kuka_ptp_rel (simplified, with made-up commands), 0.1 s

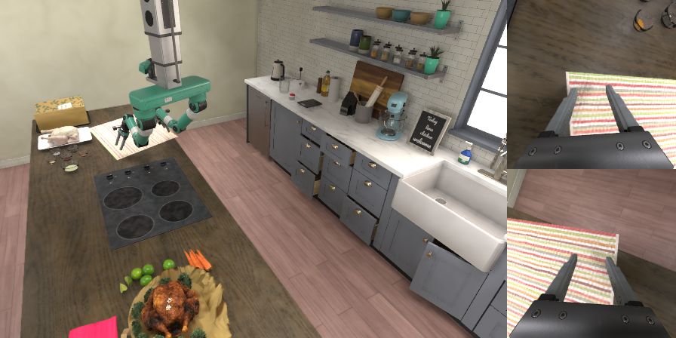R joints -11 37 83 153 108 93, 478 -211 995, 24 -39 -89, -97 -1 -26, 55. L joints -11 37 84 153 108 93, 476 214 996, 23 39 -89, 97 0 25, 55. Torso joints 350. Base. Camera -1748 1099 2190, 57 -62 -54, -73 -69 1

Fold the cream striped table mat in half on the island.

R: PTP_REL {A1 0.20, A2 1.34, A3 -4.32, A4 0.68, A5 -0.27, A6 0.22}
L: PTP_REL {A1 0.24, A2 1.44, A3 -4.63, A4 0.54, A5 -0.47, A6 0.20}
SET_base({forward 0.2, left 0.3, turn_left 0.01})
